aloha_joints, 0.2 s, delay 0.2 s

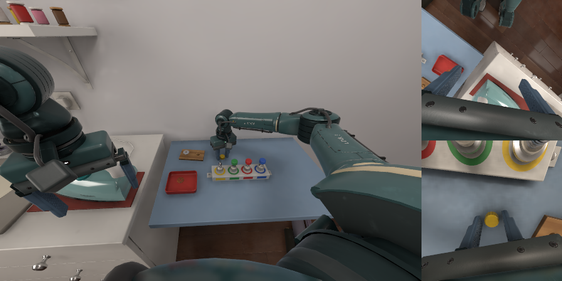R joints 79 51 -93 80 -95 78 -144, 521 -331 14, 0 0 -100, 11 99 0, 38. L joints 104 30 -80 117 -71 100 -91, 343 75 247, 0 0 -100, 0 100 0, 110. Torso joints 353. Base. Camera 106 -41 495, 70 -38 -61, -48 -88 0
[1.815, 0.531, -1.396, 2.035, -1.244, 1.737, -1.591, 1.00, 1.378, 0.889, -1.617, 1.392, -1.659, 1.361, -2.521, 0.35, 0.353, 0.000, 0.000, 0.000]

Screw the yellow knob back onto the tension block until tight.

[1.815, 0.531, -1.396, 2.035, -1.244, 1.737, -1.591, 1.00, 1.379, 0.890, -1.617, 1.393, -1.659, 1.363, -2.521, 0.15, 0.353, 0.000, 0.000, 0.000]
